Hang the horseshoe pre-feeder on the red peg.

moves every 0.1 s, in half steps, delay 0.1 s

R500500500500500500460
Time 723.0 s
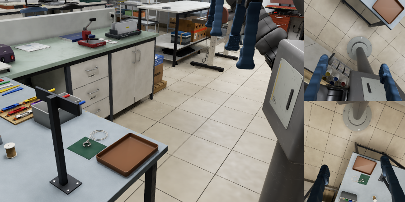C527 R547546457500600500493500400124e571511531 L548548390500600500507500600124e556518315

R492506499500500500460
R477516500500502500460
R453534501497510500500
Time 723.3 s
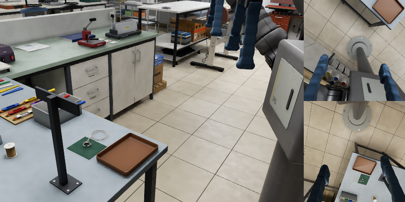C527 R547546457500600500493500400124e571512531 L549548390500600500507500600124e556518315

R430550500495524496500
R414562502492534496460
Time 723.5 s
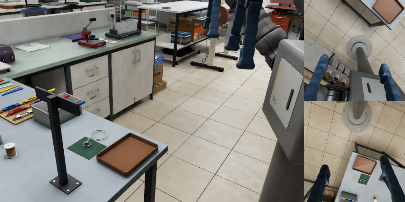C527 R543549457500600499490499400103e568514531 L548548390500600500507500600124e556518315

R408566502489542496465
R407566500489546496500
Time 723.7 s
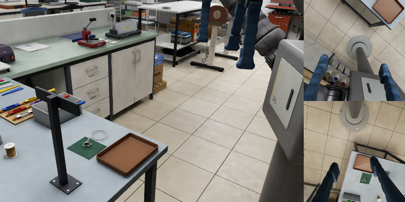C527 R536554457502600497480497402070e565518532 L548548390500600500507500600124e556518315

R407566500488548497500
R409566499489548496500
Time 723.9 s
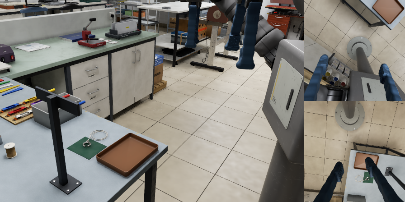C527 R529559457503600493468495405054e561523532 L548548390500600500507500600124e556518315

R410566500489548496500
R410564500489548496500
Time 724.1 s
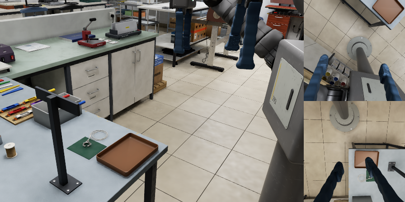C527 R521565457503599490455492411054e558527533 L548548390500600500507500600124e556518315

R410566500488548497500
R410566500488550497500
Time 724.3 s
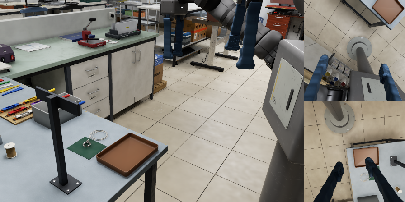C527 R514570457503599487444491418054e555532532 L548548390500600500507500600124e556518315

R408566502488550497500
R410566500489548496500
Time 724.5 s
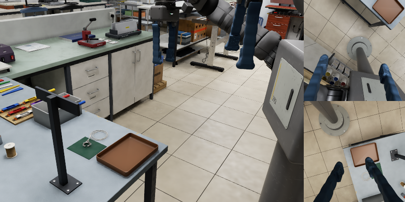C527 R505576457502598482430489429054e552536532 L548548390500600500507500600124e556518315

R410566500489548496500
R410566500489548496500
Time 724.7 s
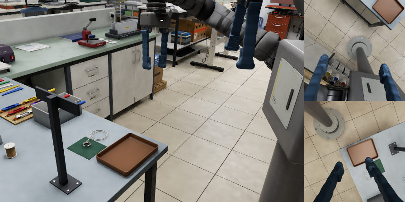C527 R499580457501598480423488437054e550540532 L548548390500600500507500600124e556518315

R410568500488548497500
R410568500488548497500
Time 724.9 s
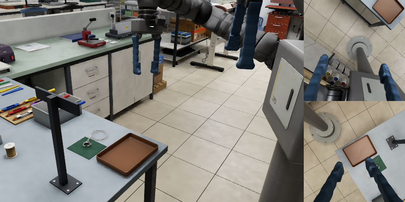C527 R490587457500597476414488451054e547545531 L548548390500600500507500600124e556518315

R412570499488548497500
R413570501489550496500
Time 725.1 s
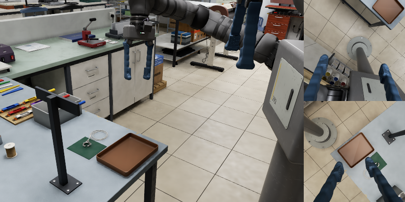C527 R485591457498596473409487460054e545549529 L548548390500600500507500600124e556518315

R413572501489550496500
R413574501489550496500
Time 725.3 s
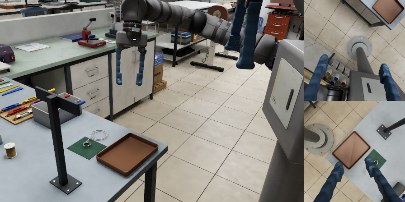C527 R478597457496596471404488473054e543554528 L548548390500600500507500600124e556518315

R416574501488548497500
R417576500488548497500
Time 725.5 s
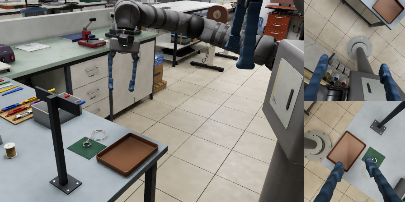C527 R471603457494595469401489487054e541558525 L548548390500600500507500600124e556518315

R418576502488548497500
R420578500489548496500e480564467
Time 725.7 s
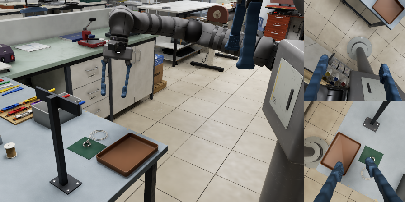C527 R463610457490594466401491504054e539563523 L548548390500600500507500600124e556518315

R420582500489550496500
R424584500489550496500
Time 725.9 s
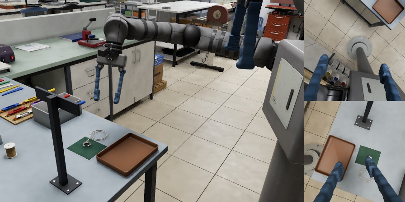C527 R456617457487593465402493517054e538568520 L548548390500600500507500600124e556518315

R427586500488550497500
R433590501489548498500
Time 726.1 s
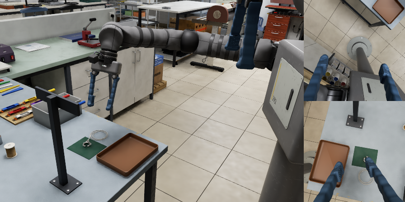C527 R452622457485592464404495528054e536572517 L548548390500600500507500600124e556518315

R436596501490548497500
R443602501490542497500
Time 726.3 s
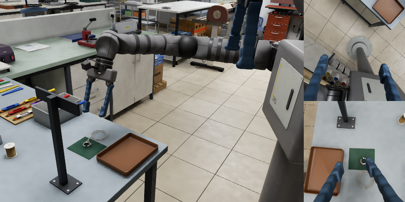C527 R447629458481591464409497540054e535577514 L548548390500600500507500600124e556518315

R452608499492534499500
R466600501494522499500
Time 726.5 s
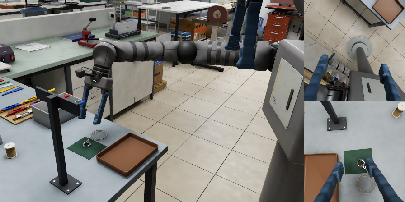C527 R442637458478590464414499551054e535582510 L548548390500600500507500600124e556518315

R477580500
R487550500
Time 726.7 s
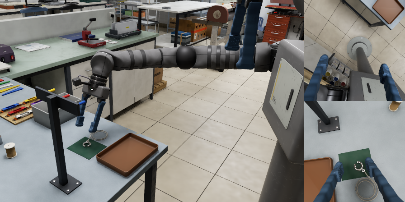C527 R439645458476590463417501556054e534585507 L548548390500600500507500600124e556518315

R494526499501502502500
hold
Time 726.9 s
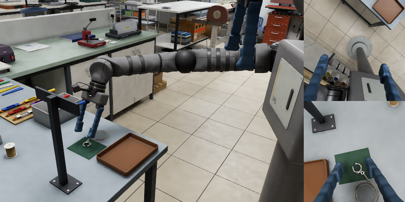C527 R438649458476590463418501557054e534587506 L548548390500600500507500600124e556518315

hold
hold
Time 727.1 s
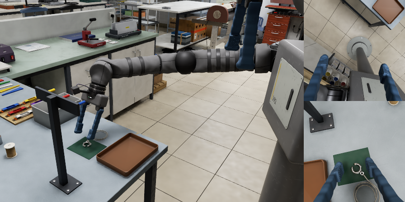C527 R438650458475590464418500557054e534587506 L548548390500600500507500600124e556518315

hold
R500512503
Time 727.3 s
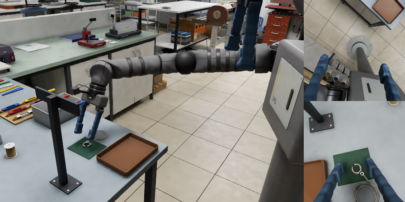C527 R438650458475590464418500557054e534587506 L548548390500600500507500600124e556518315

R500524503500502500500
R500540503
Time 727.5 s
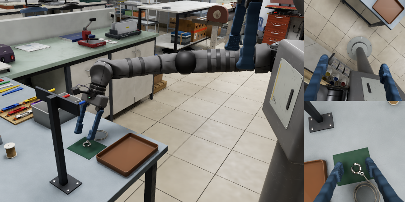C527 R438651458475590464418500557054e534588505 L548548390500600500507500600124e556518315

R500550500
R500552500
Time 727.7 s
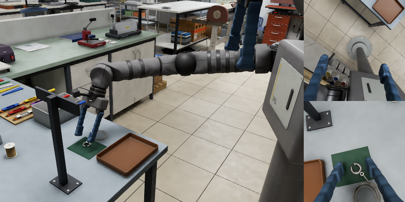C527 R438655458475590464418500558054e534590505 L548548390500600500507500600124e556518315

R500548500
R500538500
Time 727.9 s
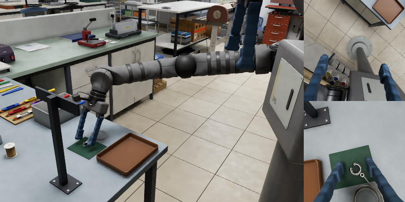C527 R438659458475590464418500558054e535592503 L548548390500600500507500600124e556518315

R498526501
hold
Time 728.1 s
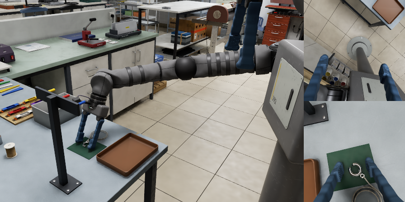C527 R438661458475590464418500558054e535593503 L549548390500600500507500600124e556518315

R500512500
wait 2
R500512500500500500490
R500512500500500500490
R500512500500500500490
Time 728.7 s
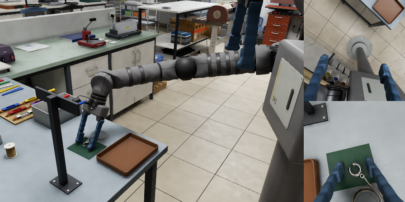C527 R438661458475590464418500558054e535593503 L549548390500600500507500600124e556518315

hold
hold
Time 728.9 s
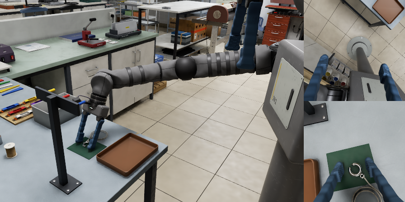C527 R438661458475590464418500558046e535593503 L549548390500600500507500600124e556518315

R500512500500500500490
R500512500500500500490
R502512499500500500490
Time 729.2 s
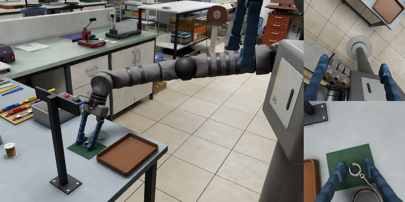C527 R438661458475590464418500558045e535593503 L549548390500600500507500600124e556518315

hold
R500512497500500500490
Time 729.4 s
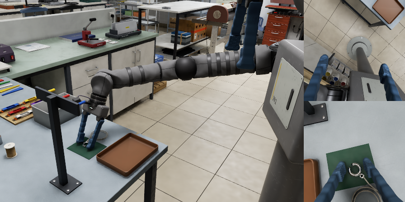C527 R438661458474590464418500558035e535593503 L549548390500600500507500600124e556518315

R499512498500500500488
hold
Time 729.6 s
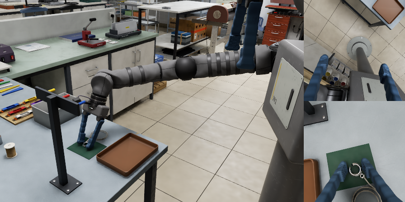C527 R438661458474590464418500558033e535593503 L549548390500600500507500600124e556518315

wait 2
R500500500
R500500500500500500490
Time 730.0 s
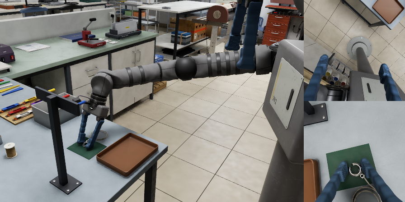C527 R438661458474590464418500558033e535593503 L549548390500600500507500600124e556518315

hold
hold
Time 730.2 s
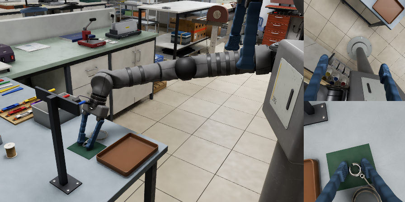C527 R438661458474590464418500558033e535593503 L548548390500600500507500600124e556518315

hold
R500486500
R500468497498500501500
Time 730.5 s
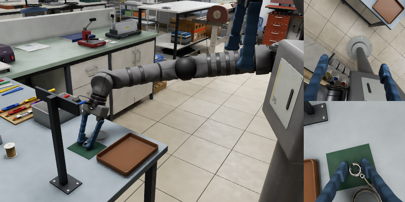C527 R438661458474590464418500558033e535593503 L548548390500600500507500600124e556518315

R501440494488502504500
R506420491476504508500
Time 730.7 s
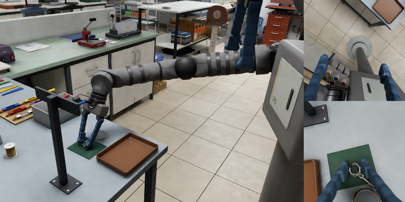C527 R438659458474590464419500558023e535591505 L548548390500600500507500600124e556518315

R506420491474504509500
R505446494480502507500
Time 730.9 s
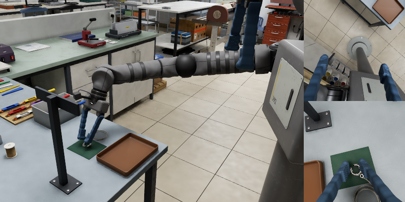C527 R438652457472586458419502559023e537591512 L548548390500600500507500600124e556518315

hold
R500492497496500501503
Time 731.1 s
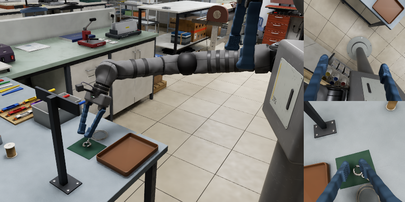C527 R439648457469584454420503559023e538591515 L548548390500600500507500600124e556518315

R502498499497500500503
R500500500500500500503
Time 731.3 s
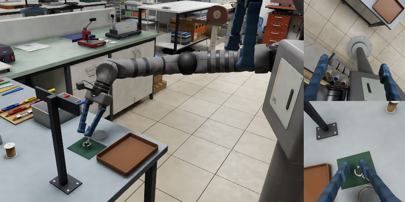C527 R439647456469583453420504559023e538591515 L548548390500600500507500600124e556518315

R500500500500500500503
R500500500500500500503
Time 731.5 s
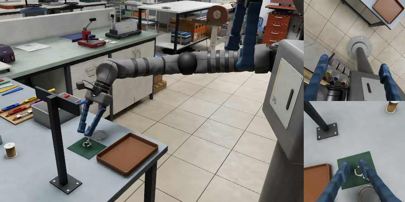C527 R439647456469583453420504559026e538591515 L548548390500600500507500600124e556518315

R500506500503500498524
R498520504512504493500
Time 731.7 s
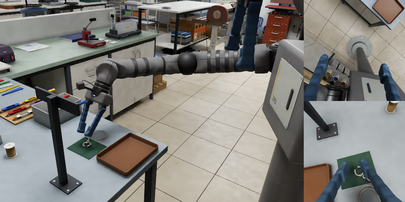C527 R439647456470583454420504559042e538591515 L548548390500600500507500600124e556518315

R495536506523506488500
R493544508531508484500
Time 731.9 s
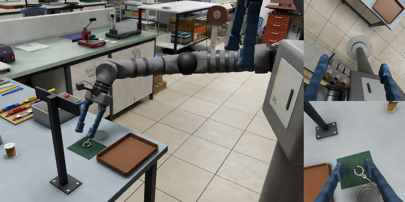C527 R439649457471585456420503560050e536590511 L548548390500600500507500600124e556518315

R494542509529508485500
R498526507521506492500
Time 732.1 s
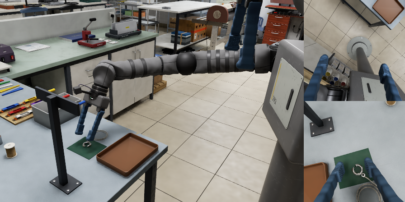C527 R438653457474590464422502562050e534588504 L548548390500600500507500600124e556518315

R499514506
R500506503506502498500
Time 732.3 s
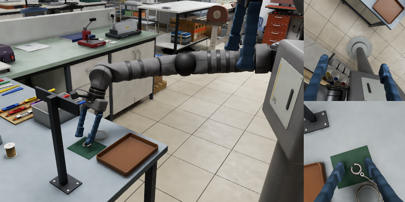C527 R438655458476592470423500564050e534588502 L548548390500600500507500600124e556518315

hold
hold
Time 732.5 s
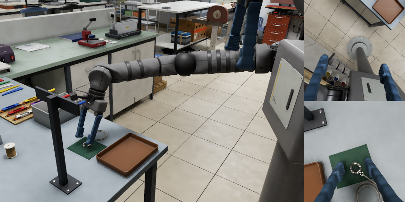C527 R438655458476593471423500564050e533587501 L548548390500600500507500600124e556518315

hold
R499510498
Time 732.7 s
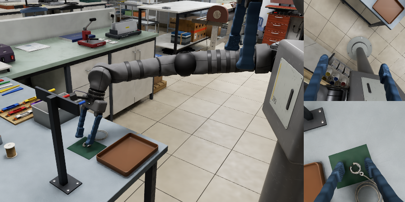C527 R438655458476593471423500564050e533587501 L548548390500600500507500600124e556518315

R498522497500502500500
R498534497
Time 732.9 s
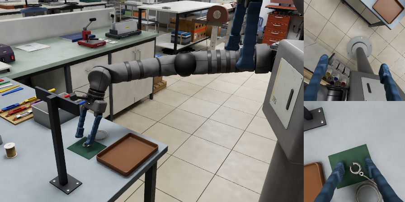C527 R438657458476593471423500564050e533588500 L548548390500600500507500600124e556518315

R499538498
R500534500
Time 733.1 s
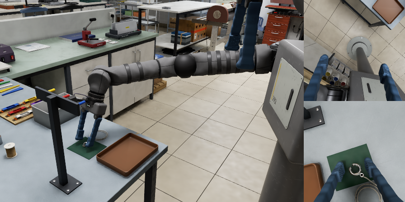C527 R438660458476593471424500564050e533589498 L548548390500600500507500600124e556518315

R500524500
R500514500
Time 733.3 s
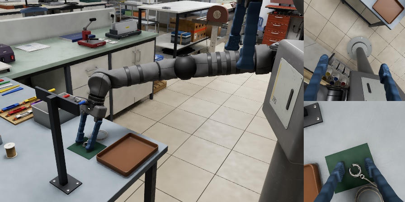C527 R438661458476593471424500565050e533590498 L549548390500600500507500600124e556518315

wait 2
R500512500500500500490
R500512500500500500490
R500512500500500500490
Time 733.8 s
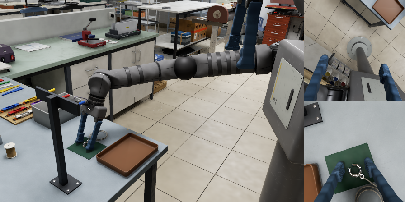C527 R438661458476593471424500565050e533590498 L549548390500600500507500600124e556518315

hold
R500512500500500500490
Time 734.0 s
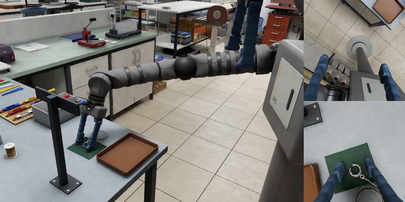C527 R438661458476593471424500565042e533590498 L549548390500600500507500600124e556518315

R500510500500500500490
R500510500500500500487
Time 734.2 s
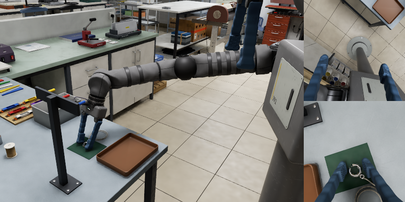C527 R438661458476593471424500564034e533590498 L549548390500600500507500600124e556518315

hold
hold
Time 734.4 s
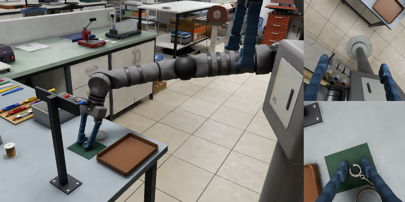C527 R438661458476593471424500564033e533590498 L549548390500600500507500600124e556518315

hold
R502496499
R502478499
